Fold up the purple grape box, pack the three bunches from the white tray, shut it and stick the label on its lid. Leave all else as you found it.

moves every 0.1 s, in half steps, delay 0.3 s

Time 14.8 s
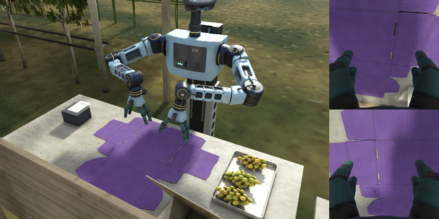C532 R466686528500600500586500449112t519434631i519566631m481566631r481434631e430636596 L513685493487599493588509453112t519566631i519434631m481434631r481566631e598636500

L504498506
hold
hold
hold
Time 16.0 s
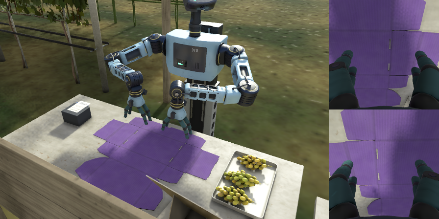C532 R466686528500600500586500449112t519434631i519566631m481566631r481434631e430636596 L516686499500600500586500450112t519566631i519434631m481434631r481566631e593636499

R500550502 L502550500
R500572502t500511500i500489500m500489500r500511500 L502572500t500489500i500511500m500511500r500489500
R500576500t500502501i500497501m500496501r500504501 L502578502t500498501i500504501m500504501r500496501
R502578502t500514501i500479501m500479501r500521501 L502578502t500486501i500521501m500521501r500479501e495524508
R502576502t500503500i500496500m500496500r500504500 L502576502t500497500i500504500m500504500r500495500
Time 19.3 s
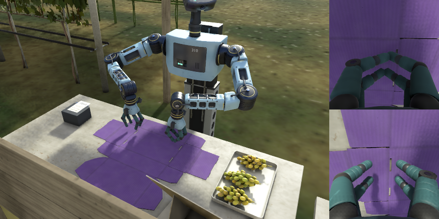C532 R458702536504600498586495449040t519472631i519528631m481528631r481471631e428641607 L516701503495600502586505450000t518513629i519499624m481493626r481508627e594643502

R491496533489500481500t500504500i500495500m500495500r500505500 L544496501
Rt500510497i500485495m500485495r500515495
Rt500497502i500504503m500504503r500496503
Rt500497501i500504502m500504502r500496502
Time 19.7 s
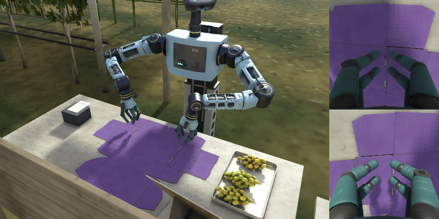C532 R456700544518598490584480450014t519485629i519515629m481514629r481485629e425638621 L527700503479597511584523451015t518516631i519485631m481484631r481516631e613642504

Rt500496502
hold
R502498506498500498500 L506498502500500502500
R499498514494500494500 L518498501504500506500
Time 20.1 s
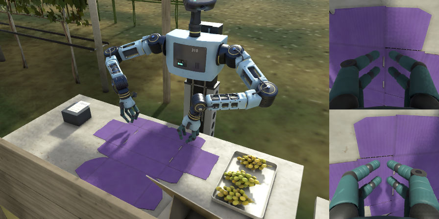C532 R456700544520597488584477451013t519484631i519514630m481514630r481486631e424637624 L528700503478597513584525451016t518516631i519484631m481484631r481516631e617641505

R496498528491500485500 L534498503509500513500
R491498543486500477500 L554498502512500521500
R486498555482500471500 L570500503516500529500
R483500561480500466500 L576502504518500531500
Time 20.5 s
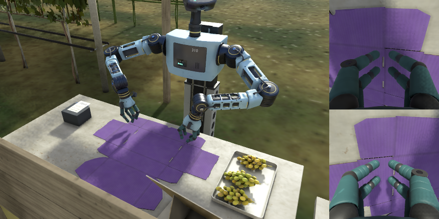C532 R456700545522597487583474451015t519484631i519516631m481516631r481484631e424637625 L530699503476596513583527452016t518516631i519484631m481484631r481516631e618641506

R481504559480500466500 L576504502518500531500
R482508553482500471500 L568508501518500527500
R483514545484500475500 L562514499514500525500
R487520539488500479500 L554520498512500521500
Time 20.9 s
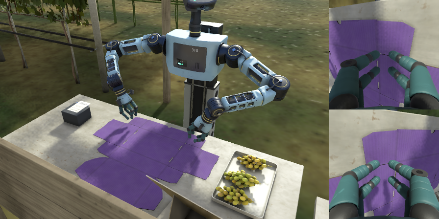C532 R454700554538590478578456455015t519484631i519516631m481516631r481484631e425632638 L540699504462590522577544455016t518516631i519484631m481484631r481516631e632637512

R490522531489500483500 L546522499509500517500
R494516522 L528516500
R497508512
L504502502
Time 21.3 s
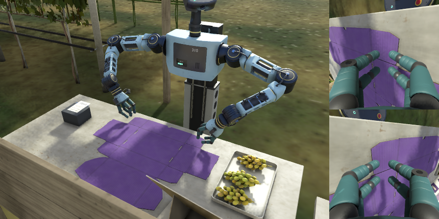C532 R452702561550581470570441459015t519484631i519516631m481516631r481484631e427627647 L550702504449581529570559459016t518516631i519484631m481484631r481516631e642632519

hold
L502500502
hold
hold
hold
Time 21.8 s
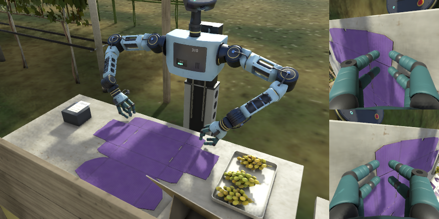C532 R451703563553579468568438460015t519484631i519516631m481516631r481484631e427626649 L553703503447579531568561460016t518516631i519484631m481484631r481516631e644631521

R504498500
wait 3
R506516498 L498516506
R510532497 L495532510
R512534495 L491534509
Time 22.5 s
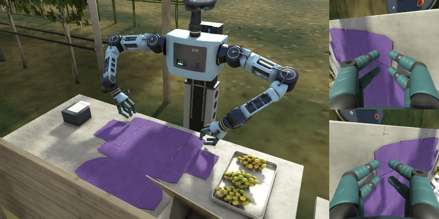C532 R451703563553579468568439460015t519484631i519516631m481516631r481484631e427626649 L553703503447579531568561460016t518516631i519484631m481484631r481516631e644631521

R513524493 L489524507
R513512493500500500500 L489510509
R514504495 L489504511
R512500497 L491500509
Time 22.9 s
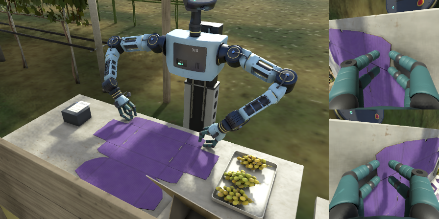C532 R453708562553579468568438460015t519484631i519516631m481516631r481484631e427628647 L552708504447579531568561460016t518516631i519484631m481484631r481516631e643633520

R510498497 L493498508
R508492499 L494492506502500502500
R508484499 L494484506
R508474497 L494474506
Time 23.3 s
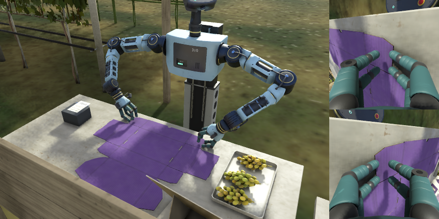C532 R454708561553579469568439460016t519483631i519516631m481516631r481483631e427629646 L550708505447579530569561460016t518517631i519484631m481484631r481517631e642634520

R510466497t500504499r500503499 L493466508t500496500r500496499
R515458493r500504499 L489460509
R519454491t500505498r500505498 L483454513t500495499r500495499
R527450488t500506498 L475450516t500494498r500494498
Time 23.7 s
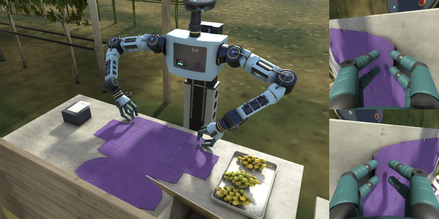C532 R455706561553579469568439460019t519481632i519516631m481516631r481481632e427629647 L550706506447579531568561460019t518519632i519484631m481484631r481519632e642633520

R533450482t500506498r500506498 L466450522t500493498r500493498
R544452477t500506499r500506499 L458452527t500493498
R550458474t500506499 L452458530t500494499r500494499
R556470470t500504500 L445470534t500496499
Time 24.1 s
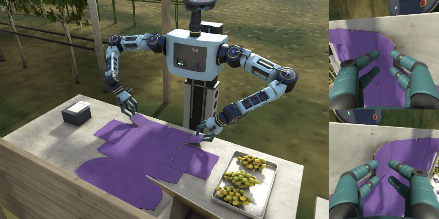C532 R457698560552580469569439460017t519482631i519516631m481516631r481482631e427626648 L548698507448580530569561460018t518519632i519484631m481484631r481518631e643631520

R559484468 L443484536
R563496467t500497502r500497502 L439496537t500502502r500503502
R567504465t500494503r500493503 L435504539t500506503r500507503e458530473
R569514463t500490504r500490504 L433514539t500510504r500511504
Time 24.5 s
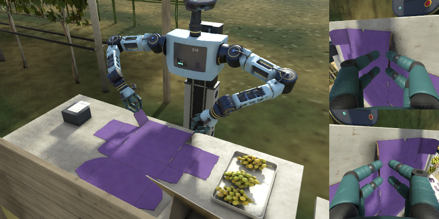C532 R464690556552579469569439460009t519491628i519516631m481516631r481491629e426626646 L541690511447579531568561460009t518509628i519484631m481484631r481509628e641631518

R567522463t500487505r500486505 L435522539t500513506r500514505
R565532465t500484506r500484506e500542444 L437532537t500516506r500517506
R561542467t500482507r500481506e502542446 L439542535t501519507r500519506
R554550470t500479507r500479506e506542448 L447550532t501521507r500522507
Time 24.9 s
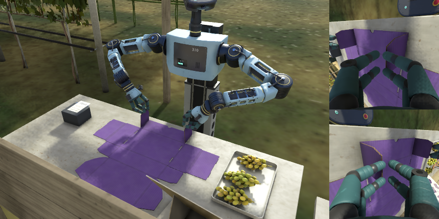C532 R474689550553579468568438461004t519495627i519516631m481516631r481495627e425631640 L530690517447579531568562460004t519505627i519484631m481484631r481504627e635636514

R550546472t500497500e507538454 L452546530t500503501
R541548483r500501499 L464548527t500497499r500499500
R533550488t500506498r500506498 L474552522t499494498r500493498
R521548492t500504499r500508498 L481548513r500491497
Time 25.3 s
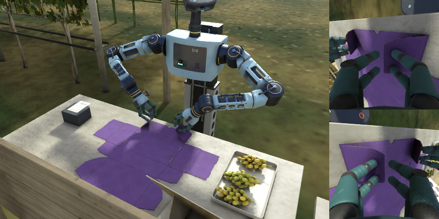C532 R484696543553579469568438460022t519477633i519516631m481516631r481478633e425639631 L520696522447579531568562461022t519523633i519484631m481484631r481522633e626643511

R515542493r500507498 L487542507r500493498
R508528497r500505499 L494526506t500499499r500495498
R502508500r500501500 L500510502r500499500
R496476506 L506478498t500503501
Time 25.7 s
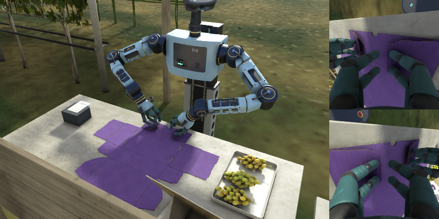C532 R489705541553579469568438460017t519483631i519516631m481516631r481482631e427644626 L515705526447579531568562460017t518517632i519484631m481484631r481517631e621648510

R483442511r500497502 L519442491r500503501
R462416525t500497501 L540416479t500504502r500503501
R441410538t500498501 L563410469
R418428552 L586426456
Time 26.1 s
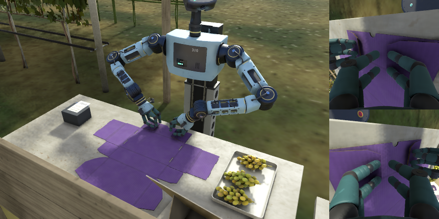C532 R489705541553579469568438460014t518485631i519516631m481516631r481486630e427645625 L516705525447579531568562460014t518515630i519484631m481484631r481514630e620649511

R398448554t501500500 L599446439500500500500t500499500
R382472527500506500500t500501499 L583472410500494500500
R371490488500514500500r500500499 L555492384500486500500
R367508452500522500500 L522508363500478500500e494494494
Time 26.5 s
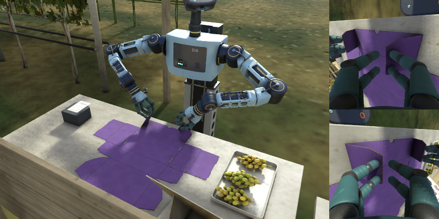C532 R478691547553579468568439460017t518483632i519516631m481516631r481484632e425636634 L526691520446579531568562460017t518518632i519484631m481484631r481516631e629641512

R369518430500526500500 L499518356500474500500e471508480
R376526418500530500500 L483526358500470498500
R380530413500532500500 L475530360500468500500
R385532409500534500500e500534424 L468532363498466500500
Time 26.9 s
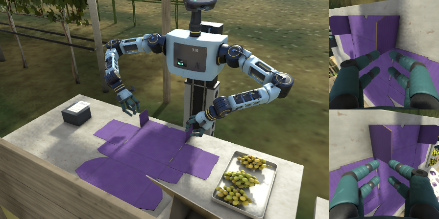C532 R457690545550579464564438455016t519484631i519516631m481516631r481484631e425631640 L534690500444579526571562466016t518516632i519484631m481484631r481516631e636635514

R387532407500534502500 L466534361498466500500
R387534407500534502500 L464534361498466500500
R387534407500534502500 L462534361498466500500
R385534407498534502500 L462534361498466500500
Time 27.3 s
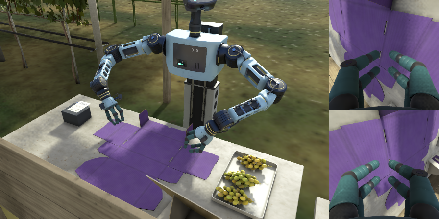C532 R437695530544578457555438444016t519484631i519516631m481516631r481484631e425636630 L530695477440579517576562479016t518516632i519484631m481484631r481516631e627639510

R392532412498532502500 L466532369498468500500
R424524438500524504500 L477524408498476500500
R460512467 L488512453
R489502491
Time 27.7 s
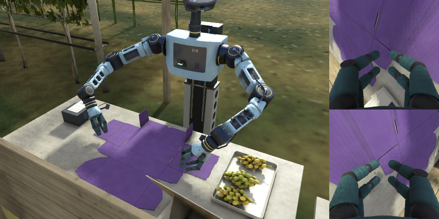C532 R418701515536578449544438435016t519484631i519516631m481516631r481484631e427642615 L523701453438578506578562494016t518516632i519484631m481484631r481516631e612644505

hold
hold
hold
hold
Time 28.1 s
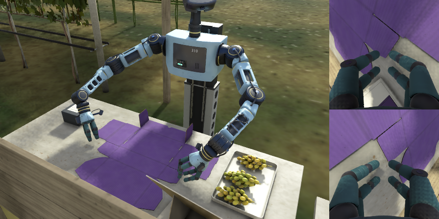C532 R410703508531579447539438432016t519484631i519516631m481516631r481484631e430643604 L521703444438579501579562500016t518516632i519484631m481484631r481516631e602645503

hold
L500498500
hold
hold
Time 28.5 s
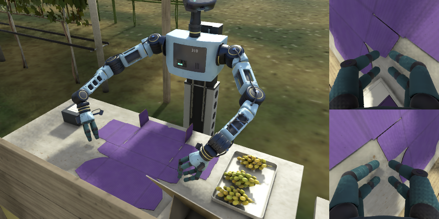C532 R410703508530579447539439432016t519484631i519516631m481516631r481484631e430643604 L521703444438579501579562500016t518516632i519484631m481484631r481516631e602645503

hold
hold
R502504502 L498514504
R504510504 L493528508e482504501
R504514502 L489532509
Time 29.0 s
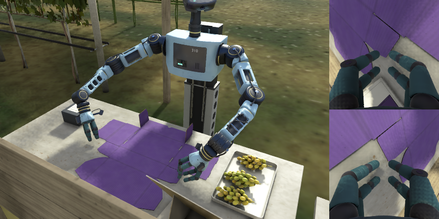C532 R410703508530579447539439432016t519484631i519516631m481516631r481484631e430643604 L521703443438579501579562500016t518516632i519484631m481484631r481516631e601645503

R504516502 L487524509
R504514500 L485512511
R506510500 L485504513
R506506500 L481500517
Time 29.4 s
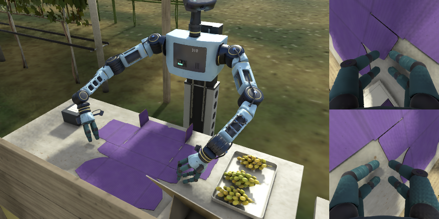C532 R410705508530579447539439432016t519484631i519516631m481516631r481484631e430644603 L520707444438579501579562500016t518516632i519484631m481484631r481516631e600646503

R506506500 L477500516
L477500516t500500499
L479498514
R502500502
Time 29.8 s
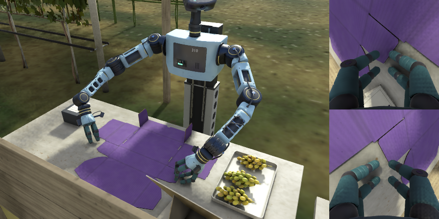C532 R411707508530579447539438432016t519484631i519516631m481516631r481484631e431645603 L517708446438579500579562500016t518516632i519484631m481484631r481516631e598647503

Lt501500500
Lt501499500
hold
hold
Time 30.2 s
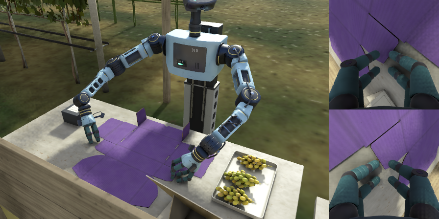C532 R411707508530579447539439432016t519484631i519516631m481516631r481484631e431645602 L513709448438579501579562500016t518517631i519484631m481484631r481516631e597647503

Lt500499500
hold
L502498504
hold
Lt499500500
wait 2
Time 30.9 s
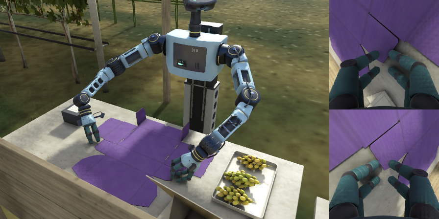C532 R411708508530579447539439432016t519484631i519516631m481516631r481484631e431645603 L513708448438579500579562500016t519516631i519484631m481484631r481516631e597647503

R508502505500502500500 L504500504
R512506507 L504500504500502500500
R516506505 L499498508
R516502501 L493498510
R514498499 L491498509
R510496499 L493496508t501500500
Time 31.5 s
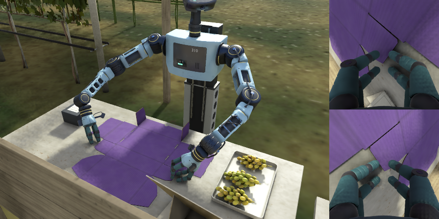C532 R412708508530579447539439431016t519484631i519516631m481516631r481484631e431645603 L513709448438579501579562499015t518516631i519484631m481484631r481516631e598647504

R508490499 L496490506500500500500
R508484497t501502500 L496484506t501498500
R508472497t501504500 L494474506
R510464497e492484503 L491464507t501495499
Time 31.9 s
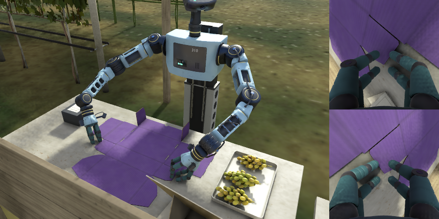C532 R413708509530579447539439431017t518482631i519516631m481516631r481484631e431645605 L513708449438579501579562499017t518518631i519484631m481484631r481516631e597647504

R514456495t501507499e490480503 L487456509
R521454492 L483454513t501493498
R527450486498502498500t501508498 L477450516
R536450481t501509497 L468450522t501492498
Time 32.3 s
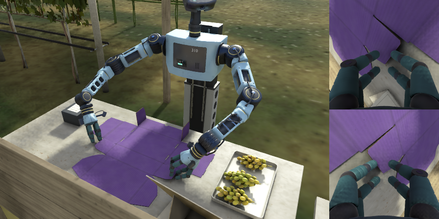C532 R413705508530579447539439431020t518480632i519516631m481516631r481484631e430644605 L512705449439579501579561498020t518520632i519484631m481484631r481516631e599646503

R544452475 L460452525
R550458470t501508498 L454458529
R555470466 L450470530
R555480464t500500501 L448482530t500501501e476490496
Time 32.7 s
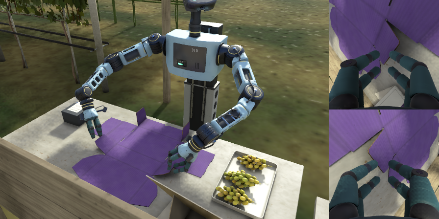C532 R415698507529579447539439431018t518481632i519516631m481516631r481484631e428640607 L510698450439579501579561498017t518517631i519484631m481484631r481516631e600643502

R559492464t500496502 L443492534
R563502463t500493503 L439500535t500504502
R567512461t500490504 L437506537t500503501
R567520461t499487505 L435512537t500503501
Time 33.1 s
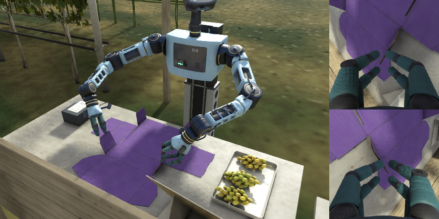C532 R424690502530579446539439431006t519493628i519516631m481516631r481484631e428639605 L502691456439579501579561499010t519510629i519484631m481484631r481516631e597641501

R565530461t499484506 L437522537t500503501
R559540464t499482507 L439530535
R552550470t499480507e521516463 L445540534t500502500
R548548474t499489503 L454544531
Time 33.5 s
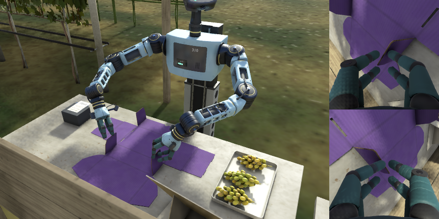C532 R434690496530579446538438431004t520495627i519516631m481516631r481484631e429640601 L492691462439579501579562499014t519515631i519484631m481484631r481516631e591641501

R542550481 L466548527
R533550486t500499500 L474550522
R523546490t500502499 L483548515t500499500
R515540493t500504498 L487542509
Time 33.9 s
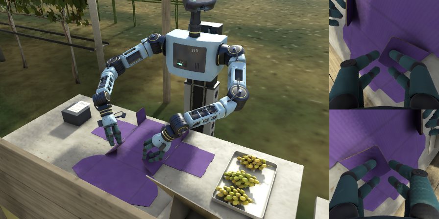C532 R443697490530579446538438431023t518477634i519516631m481516631r481484631e433642596 L482697467439579501579561499017t519517632i519484631m481484631r481516631e583644503

R508526497t500505498 Lt499499500
R506514500t500502499 L500508502
R496480502t501499501 L508478497
R483444509 L519444487t500505501e527472482
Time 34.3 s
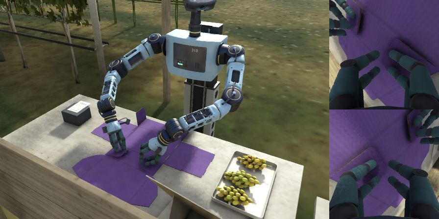C532 R447705488530579446538438431019t518480632i519516631m481516631r481484631e436646593 L478705470438579501579562499015t519515631i519484631m481484631r481516631e578647505

R462416523 L540416475
R443408540t500499501 L563408467t500503501
R420424554t500501500 L588422457
R407446567500498500500 L604444452500502500500t500499500
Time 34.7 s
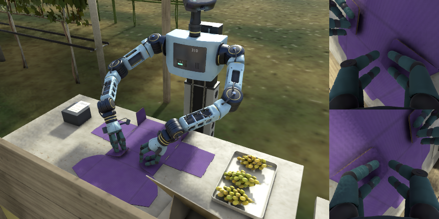C532 R446703488530579446538439431017t519483631i519516631m481516631r481484631e435645593 L479703469439579501579561499015t518515631i519484631m481484631r481516631e579647505

R423472590500490500500e469480570 L618472475500510500500
R449494614500482500500e471486592 L626494510500518500500
R464512630500474500500e477492595 L634512530500526500500
R462524635500468500500e484492585 L638524531500532500500
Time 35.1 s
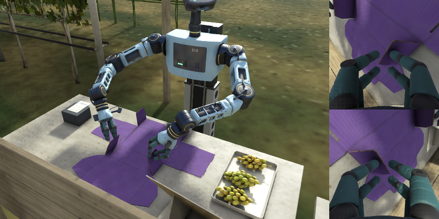C532 R435690496529579446538438431017t519483632i519516631m481516631r481484631e429640602 L491690462438579500579562499017t518518632i519484631m481484631r481516631e591641501

R452534631500462498500 L641534519502538500500
R442542626502460498500 L640540509502540500500
R439544622502460498500 L640544503502540500500e558498522
R437544622502460500500 L640544503502540500500e549494520
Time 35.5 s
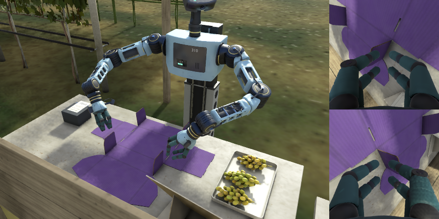C532 R427690515536579449547438437016t519483632i519516631m481516631r481484631e425638618 L512691464439579507578562489016t518516631i519484631m481484631r481516631e610641503

R436544624500460500500 L642542505500540498500
R441542618500462500500 L634540504500540500500
R459530585500472500500 L596528503500528500500
R478516546 L554516502
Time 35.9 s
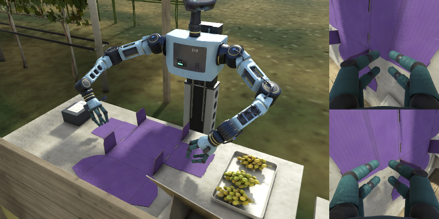C532 R417697536546579459559438448016t519483632i519516631m481516631r481484631e425637626 L535698465442579521574562472016t518516631i519484631m481484631r481516631e621641507

hold
hold
hold
hold
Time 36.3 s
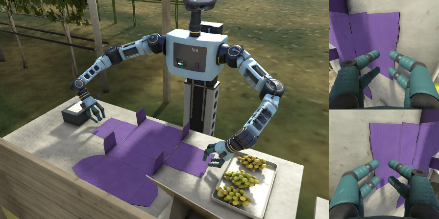C532 R409703552553578467567438459016t519483632i519516631m481516631r481484631e425638628 L553703466446579531568562460016t518516631i519484631m481484631r481516631e626641509

R508516501 L498516506
R512532499 L495532508
R514536497 L491536509
R514524495 L491526509
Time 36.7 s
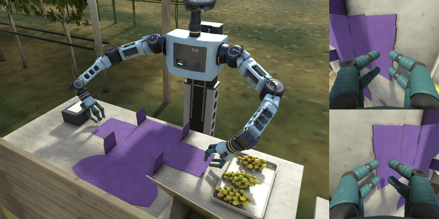C532 R409703552553579468568438460016t519483632i519516631m481516631r481484631e425638628 L553703466447579531568562460016t518516631i519484631m481484631r481516631e626641509

R514512495 L489512509
R517502493 L489502509
L491498509
R510498497 L491498507
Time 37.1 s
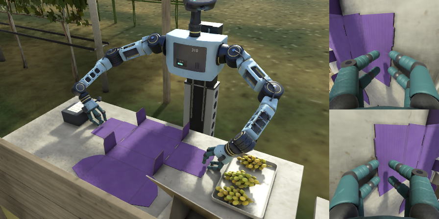C532 R411708551553579468567438460016t519483632i519516631m481516631r481484631e425640627 L552708467447579531568562460016t518516631i519484631m481484631r481516631e624643510

R508492497t500502499r500501500 L493492508t501499500
R508484497t500503499 L491484507t501498500r500498500
R510472495 L491472507t501497499
R512462495t500505499r500504500 L489460507t500495499r500495499
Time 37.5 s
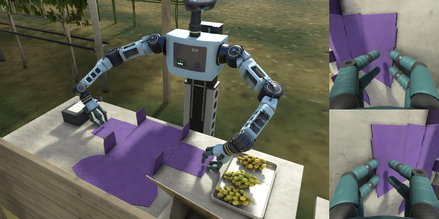C532 R412708551552579468568439459018t519482632i519516631m481516631r481483631e425640627 L551708468447579531568561460018t518518631i519484631m481484631r481518631e624643510

R519452491 L485452511
R523448490t500507498r500506499 L481448515t500493498r500493498
R529446484t500508498 L472448520502502502500t500492498
R538450481t500509498r500507498 L466450524r500492498
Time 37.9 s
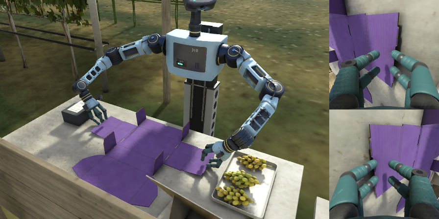C532 R412704550552579468568439459019t519480632i519516631m481516631r481480632e425638629 L550703468447579531568561460020t519520632i519484631m481484631r481520632e625641510

R544456475t500509498r500507498 L458456527t500492498r500492498
R546464473t500509498r500507498 L456464529t500492498
R538478479 L464478523r500495499
R523494488r500501500 L481494515t500498500
